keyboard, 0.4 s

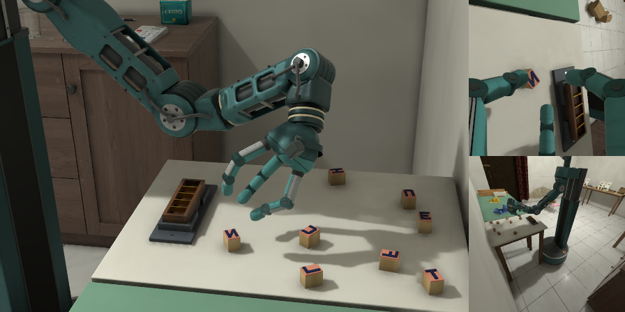R 0 553 988, -69 69 -23, -60 -36 71, 51, tips 0 -34 152, 29 17 152, -29 17 153. Base. Camera 642, -1 43 90, 100 3 0

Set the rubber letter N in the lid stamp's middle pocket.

> f22
